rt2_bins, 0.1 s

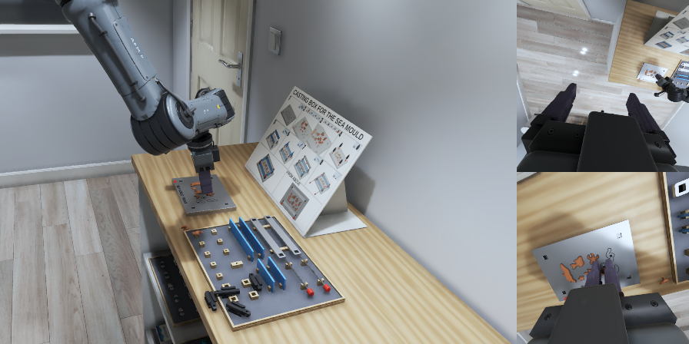R 367 -71 48, 16 -2 -99, -17 -99 -1, 11. L 440 374 554, 0 0 -100, 0 -100 0, 94. Base. Camera -6 -1152 665, 39 81 -44, 91 -40 8

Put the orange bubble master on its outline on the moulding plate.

0 128 128 128 129 137 127 230 128 128 128 128 128 128 0 128 128 128
